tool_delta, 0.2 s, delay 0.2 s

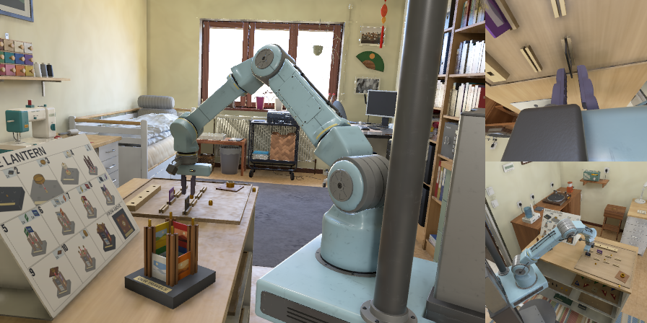R -163 336 1192, 0 100 0, 99 0 -10, 16. Base. Camera 413, 1 19 98, 100 -4 0

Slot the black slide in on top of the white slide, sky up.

R500503518 B500500500
